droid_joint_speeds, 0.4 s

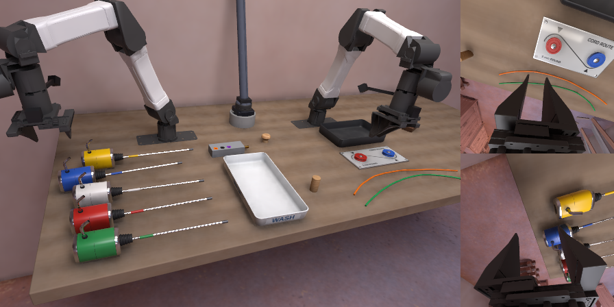R joints -60 24 77 82 90 -56, 199 -614 114, -3 5 -100, 7 100 5, 75. L joints 1 18 83 75 83 6, 386 268 121, 6 -12 -99, -7 99 -12, 30. Camera 1017 -463 520, -79 33 -51, 34 94 7

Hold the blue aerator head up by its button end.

[0.06, 0.06, -0.24, 0.13, -0.01, 0.73, 0.15, 0.28, -0.50, 0.37, -0.33, -0.43, 0.70, 0.59]
